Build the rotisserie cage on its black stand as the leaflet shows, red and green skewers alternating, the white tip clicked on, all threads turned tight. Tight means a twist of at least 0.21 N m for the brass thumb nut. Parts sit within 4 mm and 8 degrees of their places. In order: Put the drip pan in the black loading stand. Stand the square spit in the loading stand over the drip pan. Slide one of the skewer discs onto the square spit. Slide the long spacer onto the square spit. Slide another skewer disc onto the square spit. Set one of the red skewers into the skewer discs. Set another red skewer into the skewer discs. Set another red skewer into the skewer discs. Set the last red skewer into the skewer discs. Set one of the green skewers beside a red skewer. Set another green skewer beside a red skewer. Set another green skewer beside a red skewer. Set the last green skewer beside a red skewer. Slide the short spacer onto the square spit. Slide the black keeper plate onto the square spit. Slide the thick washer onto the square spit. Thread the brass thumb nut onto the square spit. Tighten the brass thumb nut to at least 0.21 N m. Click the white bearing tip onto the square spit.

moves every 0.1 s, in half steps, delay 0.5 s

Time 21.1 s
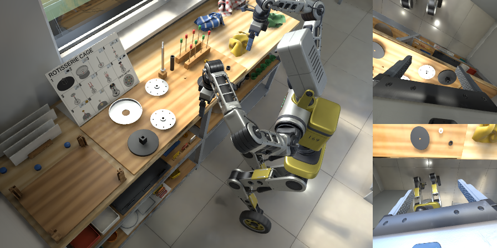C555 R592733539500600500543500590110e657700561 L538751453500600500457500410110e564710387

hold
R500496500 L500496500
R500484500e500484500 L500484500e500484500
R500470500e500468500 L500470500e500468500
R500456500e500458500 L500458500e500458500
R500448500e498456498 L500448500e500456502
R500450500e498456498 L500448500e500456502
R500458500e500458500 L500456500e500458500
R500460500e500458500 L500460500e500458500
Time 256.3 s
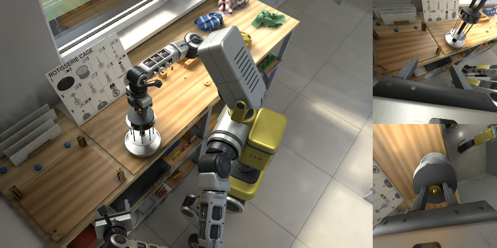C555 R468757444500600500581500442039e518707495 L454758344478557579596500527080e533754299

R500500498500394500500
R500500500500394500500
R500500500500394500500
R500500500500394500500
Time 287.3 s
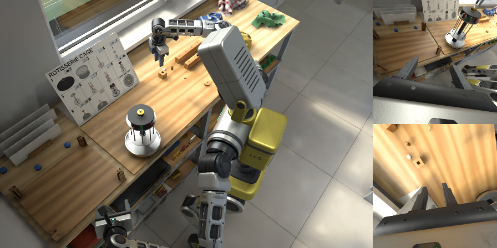C555 R482774542500600500559499420036e554721538 L454758344478557579596500527080e533754299

R508558562500482500500
R504546532
R500530510502496502500
hold
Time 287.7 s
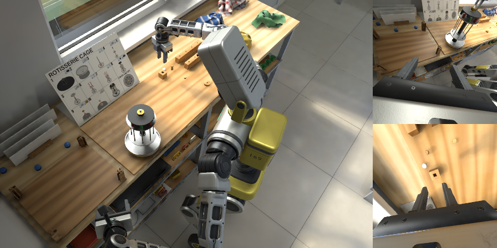C555 R485786558500600499570500429036e554726538 L454758344478557579596500527080e533754299

hold
hold
hold
R500518500
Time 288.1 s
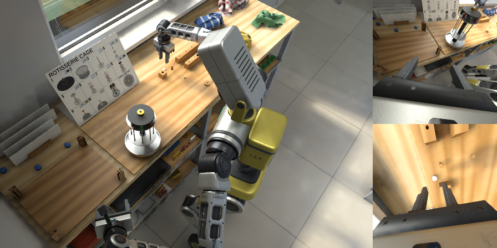C555 R486798569500600499577499436036e549732535 L454758344478557579596500527080e533754299

R500538500
R500554498
R500558498
R500550498
R500538500
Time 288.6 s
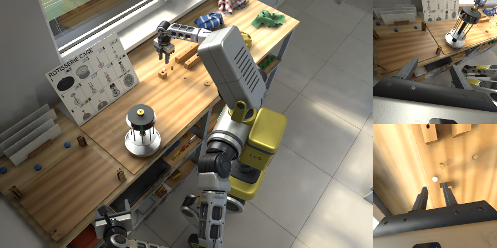C555 R486799569500600500578500437036e549733535 L454758344478557579596500527080e533753299

R498528500
R500522500
hold
R500504500
